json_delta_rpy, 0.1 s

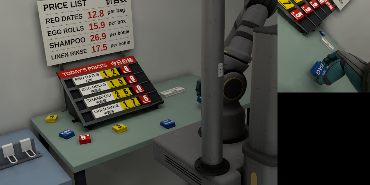R 371 -202 46, 3 0 -100, 99 -14 3, 35, tips 13 13 104, 17 61 105, 3 61 105. Base. Camera -640 706 574, 81 -48 -34, -53 -84 -7

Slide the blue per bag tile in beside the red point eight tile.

{"arm": {"position": {"x": 19.6, "y": 10.8, "z": 14.5}, "rotation": {"roll": -1.1, "pitch": -2.5, "yaw": 7.5}, "grip": 0.25}}
